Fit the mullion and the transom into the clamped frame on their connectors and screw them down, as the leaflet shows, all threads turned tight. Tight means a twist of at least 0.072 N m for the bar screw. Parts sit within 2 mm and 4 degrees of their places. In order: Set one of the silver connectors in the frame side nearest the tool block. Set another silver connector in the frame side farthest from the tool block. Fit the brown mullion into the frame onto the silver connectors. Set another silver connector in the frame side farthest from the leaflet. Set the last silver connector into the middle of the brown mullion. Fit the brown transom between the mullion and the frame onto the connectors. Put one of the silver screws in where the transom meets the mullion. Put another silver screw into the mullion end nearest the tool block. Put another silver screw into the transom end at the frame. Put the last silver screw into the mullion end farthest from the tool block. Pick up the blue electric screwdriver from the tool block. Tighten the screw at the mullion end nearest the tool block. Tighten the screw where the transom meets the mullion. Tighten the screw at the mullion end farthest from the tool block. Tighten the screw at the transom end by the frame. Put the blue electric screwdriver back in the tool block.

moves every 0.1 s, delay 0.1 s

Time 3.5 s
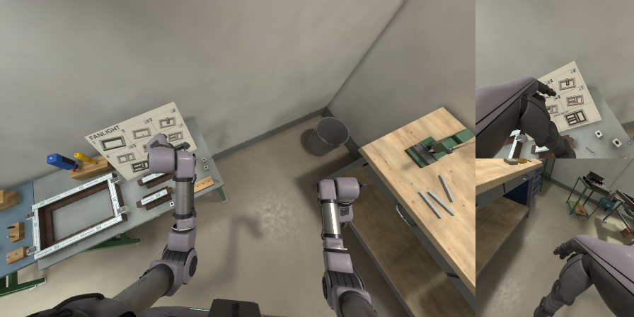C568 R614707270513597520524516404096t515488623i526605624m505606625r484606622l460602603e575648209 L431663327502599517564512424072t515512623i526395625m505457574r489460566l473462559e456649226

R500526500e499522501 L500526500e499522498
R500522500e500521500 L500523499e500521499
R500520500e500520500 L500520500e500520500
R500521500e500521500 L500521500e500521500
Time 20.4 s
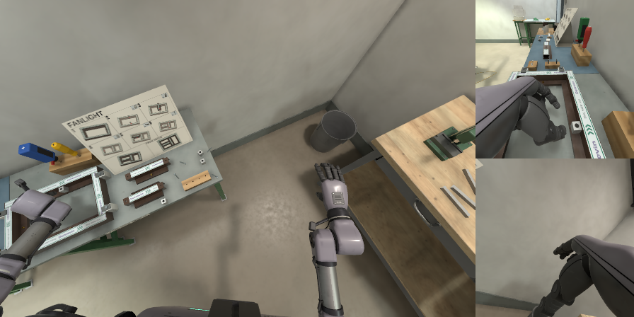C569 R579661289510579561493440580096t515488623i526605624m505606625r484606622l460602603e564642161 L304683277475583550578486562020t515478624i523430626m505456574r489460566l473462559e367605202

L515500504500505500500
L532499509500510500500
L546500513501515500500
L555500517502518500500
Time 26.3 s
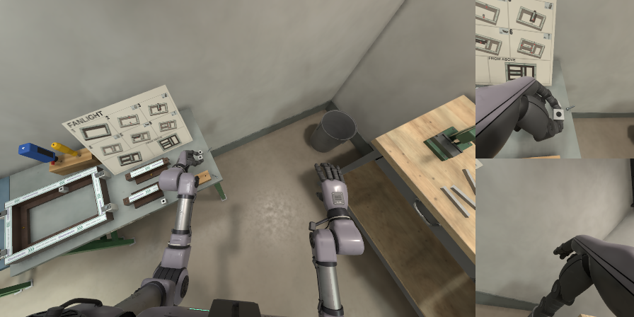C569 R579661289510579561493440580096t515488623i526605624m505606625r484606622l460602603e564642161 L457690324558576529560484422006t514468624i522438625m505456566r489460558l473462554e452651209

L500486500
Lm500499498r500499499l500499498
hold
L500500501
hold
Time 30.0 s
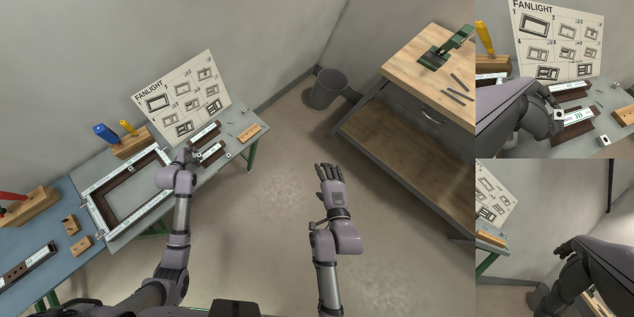C569 R576661289511579561493440580096t515488623i526605624m505606625r484606622l460602603e560642161 L453685325559575529560484421007t515469624i522439625m505455563r488457556l472460551e448652210

L482499490500511500500
L472498485500516500500
L469497483500519500500
L467497481500521500500
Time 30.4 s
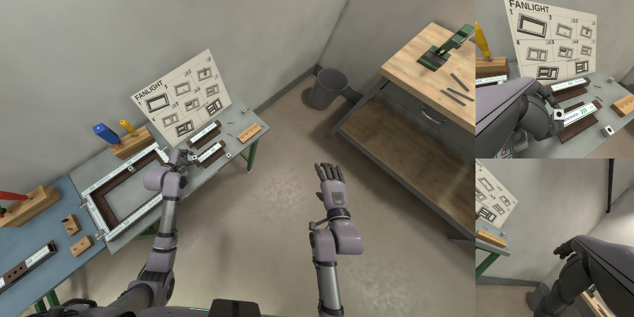C569 R576661289510579560493440580096t515488623i526605624m505606625r484606622l460602603e561642161 L447685321562575520548484413007t515469624i522439625m505455563r488457556l472460551e434652207

L466497481500521500500
L466496481500521500500
L467496481499522499500
L467497481499521499500
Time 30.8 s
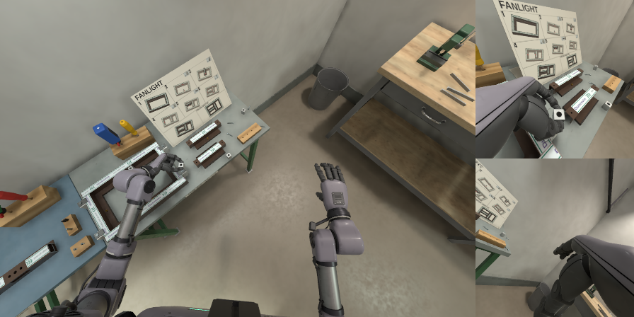C569 R576661289510579561493440580096t515488623i526605624m505606625r484606622l460602603e561642161 L432684312565576500519484403007t515469624i522439625m505455563r488457556l472460551e402643205

L466497481500521500500
L466497480500521500500
L465496480500521500500
L463496479499524500500
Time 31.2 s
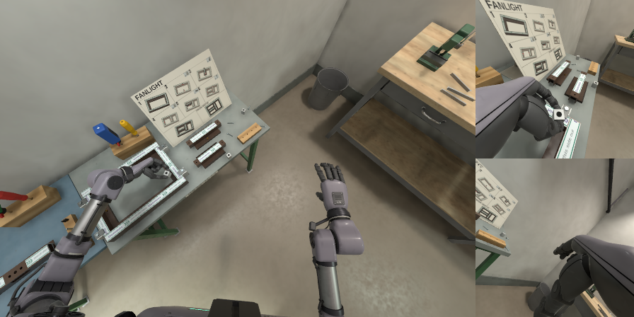C569 R576661289510579561493440580096t515488623i526605624m505606625r484606622l460602603e561642161 L418682302562576480487484402007t515469624i522439625m505455563r488457556l472460551e379626208

L460497477499527500500
L461498478500528499500
L464502479500526499500
L475515485500517500500
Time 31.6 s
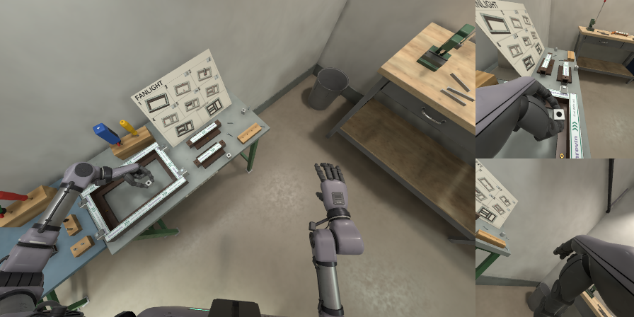C569 R576661289510579561493440580096t515488623i526605624m505606625r484606622l460602603e561642161 L401681292550576458452484414007t515469624i522439625m505455563r488457556l472460551e370616215

L485528491499508500500
L495531496499503500500
L499526499
L500515500
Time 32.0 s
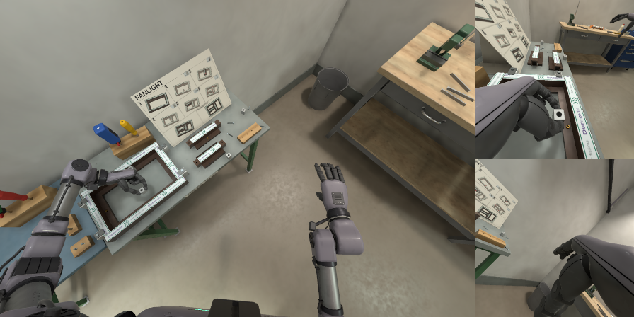C569 R576661289511579560493440580096t515488623i526605624m505606625r484606622l460602603e560642161 L393691287543575451439484422007t515469624i522439625m505455563r488457556l472460551e376623221

hold
hold
hold
hold
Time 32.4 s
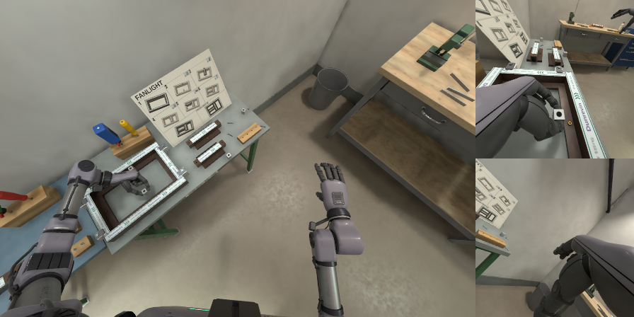C569 R576661289511579561493440580096t515488623i526605624m505606625r484606622l460602603e560642161 L393695287543576450439484423007t515469624i522439625m505455563r488457556l472460551e379625222

hold
hold
L500500501
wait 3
L504502496500499500500
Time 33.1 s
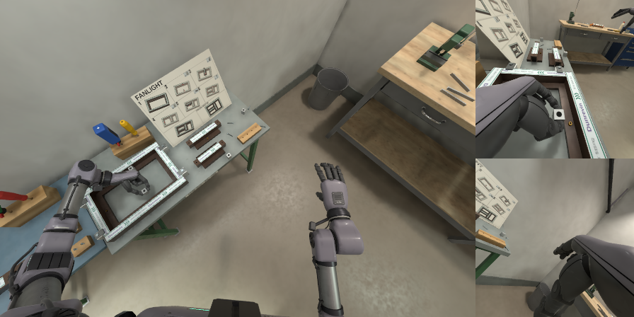C569 R576661289511579561493440580096t515488623i526605624m505606625r484606622l460602603e560642161 L393695287543576450439484423007t515469624i522439625m505455563r488457556l472460551e379625223

L508505491
L510507486500498500500
L512508486500497500500
L509507489
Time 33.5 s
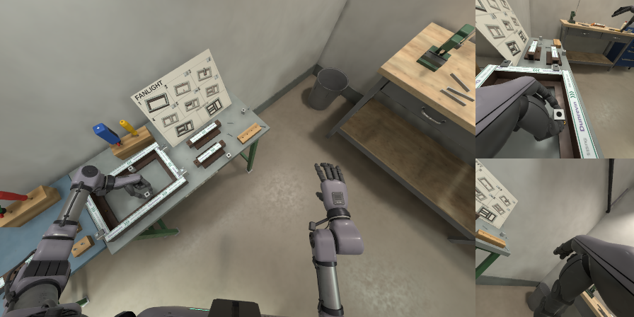C569 R576661289511579560493440580096t515488623i526605624m505606625r484606622l460602603e560642161 L397697283544576451441484421007t515469624i522439625m505455563r488457556l472460551e378625218

L506505493
hold
L501501499
hold
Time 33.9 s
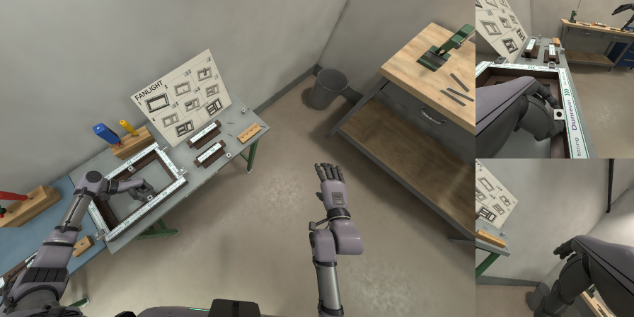C569 R576661289511579561493440580096t515488623i526605624m505606625r484606622l460602603e560642161 L399699281544576452441484421007t515469624i522439625m505455563r488457556l472460551e378625214

L500500500
hold
L500501500
L500503500
L500504500
L499504501
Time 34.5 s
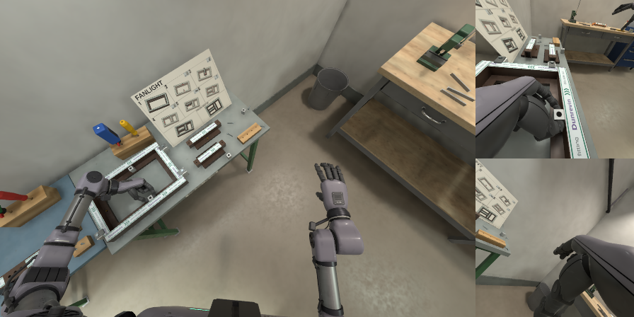C569 R576661289511579561493440580096t515488623i526605624m505606625r484606622l460602603e560642161 L399700280544576452441484421007t515469624i522439625m505455563r488457556l472460551e378626214

L499504500
L500504500
hold
Lt502488496
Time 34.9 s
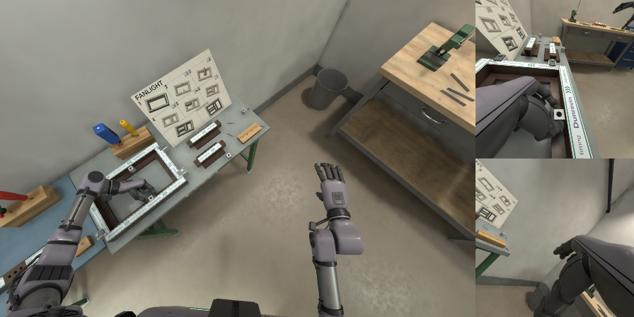C569 R576661289511579561493440580096t515488623i526605624m505606625r484606622l460602603e560642161 L399701281544576452441484421007t515469624i522439625m505455563r488457556l472460551e379627215

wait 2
Lt501493499i499506498
L499501500t500500501i500499500
Lt500501500
hold
Lt500501499i500499500
hold
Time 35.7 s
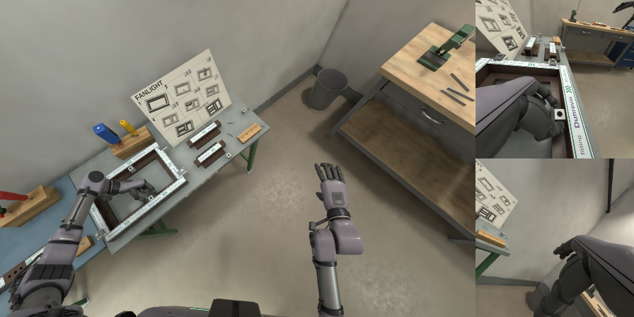C569 R576661289511579561493440580096t515488623i526605624m505606625r484606622l460602603e560642161 L399702281544576452441484421010t515471624i522437625m505455563r488457556l472460551e380627215

Lt500505500i500495500m500500501
L500499500t500506500i500494500m500501505r500502504l500501504
L499494501m500500506r500503506l501503505
L497489504i500497500m500500506r500503507l501502506
L494484508m500500506r500501506l500501504
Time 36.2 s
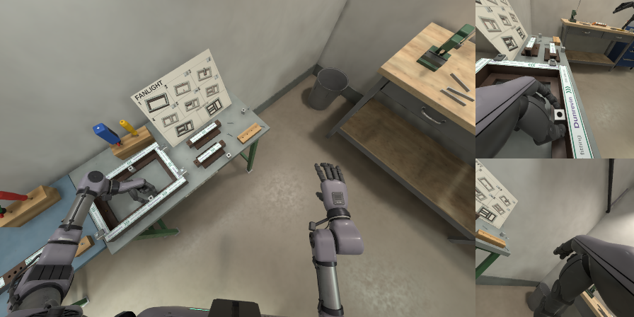C569 R576661289511579561493440580096t515488623i526605624m505606625r484606622l460602603e560642161 L399701281544576452441484421018t515477624i522431625m505456567r488459560l473461554e379626215

L490479512m500501505l500500503
L485475517t500501501l500500502
L482473520r500500501
L484476519
